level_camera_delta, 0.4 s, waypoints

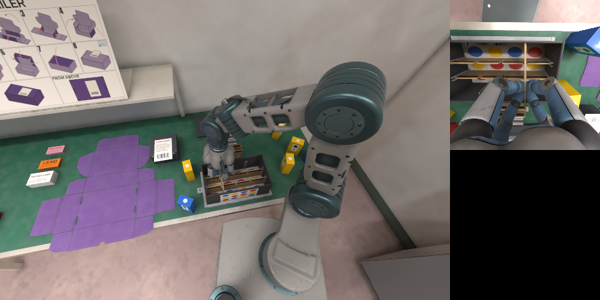R -21 623 332, 0 100 1, -83 -1 55, 3, tips 0 -11 156, 11 0 157, 0 11 157, -11 0 157. Base. Head 7 56. Camera 742, 0 83 56, 100 0 0

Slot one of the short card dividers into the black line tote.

R501538500499499499497t500516490i475500484m500475483r524500484 E499499
